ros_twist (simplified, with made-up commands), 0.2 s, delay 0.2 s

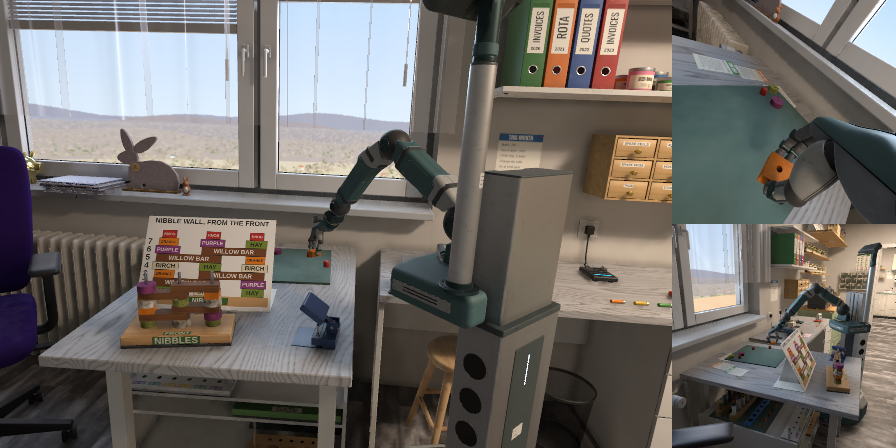R 734 5 842, 5 17 -98, 97 -25 0, 33, tips 15 21 124, 24 68 125, 6 69 125. Base. Camera -596 957 1341, 76 -60 -23, -61 -79 4

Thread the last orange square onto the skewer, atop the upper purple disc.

twist: {linear: {x: -0.031, y: 0.060, z: 0.215}, angular: {x: -0.01, y: 0.03, z: 0.07}}
gripper: {position: 0.018}
thumb: {thumb_x: 0.000, thumb_y: 0.000, thumb_z: 0.000}
index: {index_x: 0.000, index_y: 0.000, index_z: 0.000}
middle: {middle_x: 0.000, middle_y: 0.000, middle_z: 0.000}
cmd_vel: {linear: {x: 0.000, y: 0.000}, angular: {z: 0.00}}
